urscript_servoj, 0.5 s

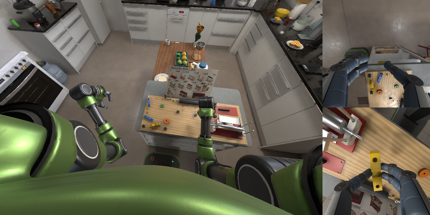R joints -2 -2 113 -33 -87 -127, 482 -264 1067, 1 1 -100, -56 83 0, 15, tips 0 -16 144, 12 16 147, -12 16 147. L joints 39 4 123 28 -96 144, 433 440 1161, 0 0 -100, 99 -14 0, 35, tips 0 26 145, 12 -26 146, -12 -26 146. Torso joints 839. Base. Head 8 62. Camera 97 9 1825, 47 6 -88, 13 -99 0
servoj([-0.0371, -0.0315, 1.9648, -0.5717, -1.5203, -2.2129]) # right
rq_move(225) # right
set_thumb([0.000, -0.016, 0.144]) # right
set_index([0.012, 0.016, 0.147]) # right
set_middle([-0.012, 0.016, 0.147]) # right
servoj([0.6829, 0.0750, 2.1423, 0.4949, -1.6822, 2.5144]) # left
rq_move(184) # left
set_thumb([0.000, 0.026, 0.145]) # left
set_index([0.012, -0.026, 0.146]) # left
set_middle([-0.012, -0.026, 0.146]) # left
set_torso([0.839])
set_base([0.000, 0.000, 0.0000])
set_head([0.1332, 1.0807])

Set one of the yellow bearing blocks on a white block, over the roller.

servoj([0.1615, 0.0417, 2.0729, -0.7384, -1.8984, -2.0305]) # right
rq_move(254) # right
set_thumb([0.000, -0.005, 0.140]) # right
set_index([0.012, 0.006, 0.143]) # right
set_middle([-0.012, 0.006, 0.143]) # right
set_base([0.000, 0.000, 0.0004])
